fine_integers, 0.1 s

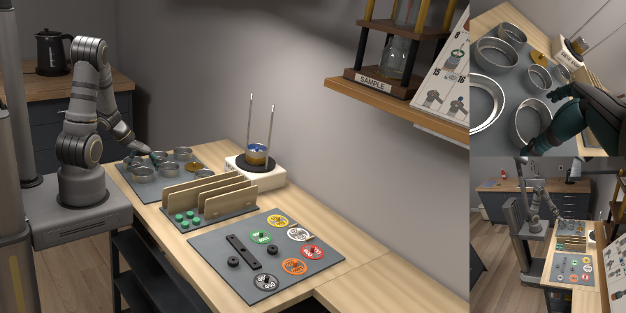R 323 173 899, 0 0 -100, 88 -47 0, 81, tips 12 -10 103, 20 88 105, 5 90 105. Base. Camera -255 -1155 1663, 54 72 -44, 82 -56 8
32303,17280,89908,26931,16123,51,8060,1227,-1035,10312,2019,8774,10480,532,8955,10485,0,0,0

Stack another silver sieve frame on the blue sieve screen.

32322,17279,87737,26943,16127,-73,8060,1233,-1038,10310,2019,8855,10444,527,8976,10482,7,-4,0
